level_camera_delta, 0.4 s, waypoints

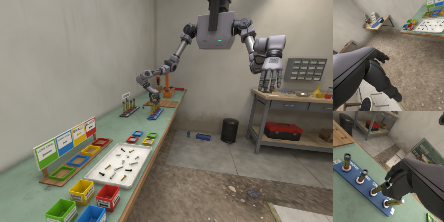R -98 343 1322, 1 100 0, 100 -1 -2, 23, tips 15 28 124, 22 66 125, 5 66 125, -11 40 66, -27 38 59. L 459 111 740, 0 100 0, 53 0 85, 96, tips 15 12 123, 26 -105 124, 5 -106 125, -16 -106 122, -40 -102 103. Base. Camera 464, 1 31 95, 100 -2 0

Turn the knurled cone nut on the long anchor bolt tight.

R500500500500500500488t500506500i500493500m500493500r500501500l500500500 L500500500t500500500 B500500500
